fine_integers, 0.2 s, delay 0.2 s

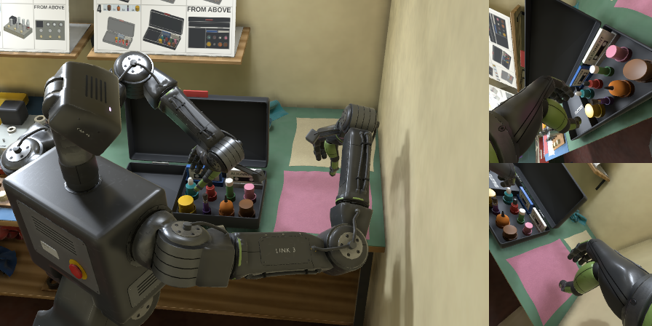R 571 -212 1008, 1 0 -100, 54 84 0, 51, tips 15 15 124, 21 80 125, 4 82 126, -12 82 122, -28 83 109. L 392 57 950, -27 47 -84, -86 -51 -1, 46, tips 15 -16 124, 21 -78 126, 4 -78 125, -13 -78 122, -28 -80 109. Base. Camera -446 -770 1953, 60 49 -63, 60 -80 -4
57122,-21209,100776,8827,30094,40,5093,1500,1509,12447,2082,7996,12495,406,8207,12564,-1238,8163,12185,-2765,8328,10913,39221,5717,95041,-24055,13649,7003,4636,1458,-1632,12401,2142,-7754,12568,378,-7783,12532,-1299,-7809,12174,-2772,-8005,10913,0,0,0

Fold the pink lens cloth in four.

57631,-23278,99533,11858,29063,76,5156,1497,1380,12451,2085,7951,12494,406,8036,12513,-1237,8031,12186,-2765,8260,10912,42142,698,96876,-23705,16478,4769,4782,1463,-1570,12401,2140,-7821,12568,381,-7765,12529,-1298,-7871,12175,-2771,-8087,10912,-2,-2,-3
